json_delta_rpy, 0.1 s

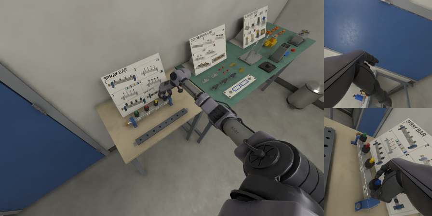R 535 -527 937, 0 -2 -100, 84 54 -1, 18, tips 15 23 124, 23 70 125, 5 43 74, -11 40 66, -27 37 59. L 502 376 929, 42 55 -72, -89 9 -45, 96, tips 15 12 123, 26 -105 124, 5 -106 125, -16 -106 122, -40 -102 103. Base. Head -53 56. Camera 203 -57 1654, 34 -45 -83, -80 -60 0

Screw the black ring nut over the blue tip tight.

{"right": {"position": {"x": -0.1, "y": 0.4, "z": 0.2}, "rotation": {"roll": -0.1, "pitch": -0.2, "yaw": 7.2}, "grip": 0.20}}
